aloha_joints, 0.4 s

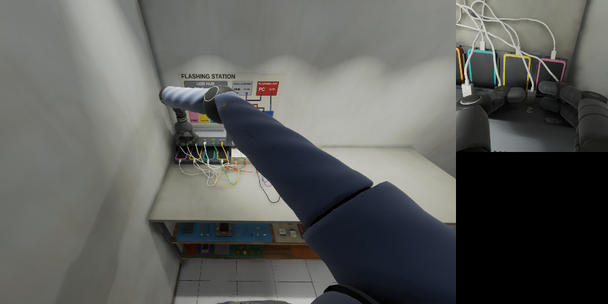R joints 95 -14 -127 30 -73 35 55, 999 134 131, 0 0 -100, 10 99 0, 24, tips 0 -23 158, 15 20 159, -15 27 159. Torso joints 753. Base. Camera 143 -14 758, 75 -12 -65, -15 -99 0
[1.652, -0.251, -2.220, 0.529, -1.266, 0.605, 0.953, 0.16, 0.000, -0.023, 0.158, 0.015, 0.020, 0.159, -0.015, 0.027, 0.159, 0.753, 0.000, 0.000, 0.000]

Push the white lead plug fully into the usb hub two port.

[1.720, -0.144, -2.078, 0.762, -1.281, 0.481, 1.047, 0.14, 0.000, -0.023, 0.158, 0.015, 0.021, 0.160, -0.015, 0.022, 0.160, 0.753, 0.000, 0.000, 0.000]
